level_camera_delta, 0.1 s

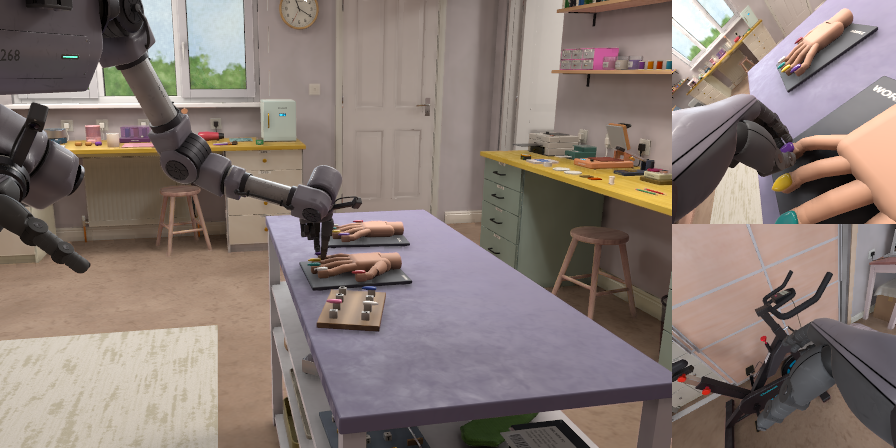R -293 194 544, 71 62 -35, -48 5 -88, 96, tips 15 -12 123, 26 105 124, 5 106 125, -16 106 122, -40 102 103. L -33 444 1486, -1 100 3, 19 3 -98, 12, tips 15 -33 124, 22 -61 125, 5 -60 126, -12 -43 55, -28 -40 51. Base. Camera 489, 0 24 97, 100 0 0

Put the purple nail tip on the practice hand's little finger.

R500500500 L500495500500500500501t500500500i500499500m500499500r500500500l500500500 B500500500
